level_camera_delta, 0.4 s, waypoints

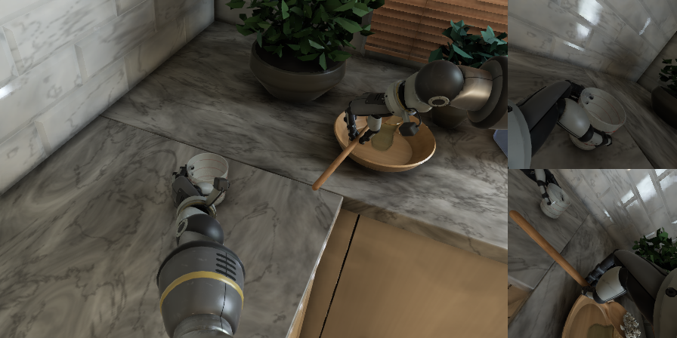R 232 537 695, 1 99 16, -85 -8 52, 5, tips 14 26 104, 17 44 106, 2 43 105, -12 56 103, -24 62 92. L -59 605 629, 44 39 81, 88 1 -48, 69, tips 13 1 104, 18 -81 105, 3 -80 105, -11 -77 102, -23 -77 91. Camera 657, 4 67 74, 100 -5 0

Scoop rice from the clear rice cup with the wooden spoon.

R510506515501506500495t503529487i499481490m502491495r500499500l500500500 L500500500500500500485t499486501i500510501m500502500r500503500l500500500
